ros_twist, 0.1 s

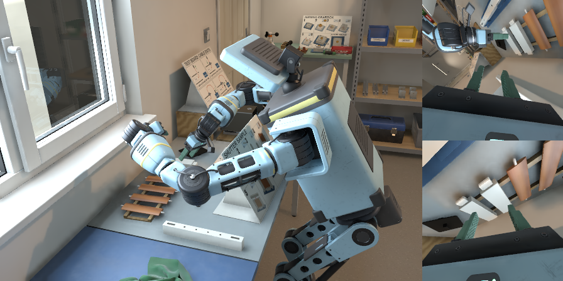R 587 -61 100, 57 -1 -82, 26 95 17, 66. L 611 126 273, 1 -89 -45, 77 29 -56, 39. Base. Camera -80 1416 914, 32 -85 -42, -94 -34 -3

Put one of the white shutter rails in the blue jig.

right_twist: {linear: {x: 0.047, y: 0.037, z: -0.067}, angular: {x: -0.41, y: -0.06, z: 0.75}}
right_gripper: {position: 0.066}
left_twist: {linear: {x: 0.000, y: 0.000, z: 0.000}, angular: {x: 0.00, y: 0.00, z: 0.00}}
left_gripper: {position: 0.039}
cmd_vel: {linear: {x: 0.000, y: 0.000}, angular: {z: 0.00}}
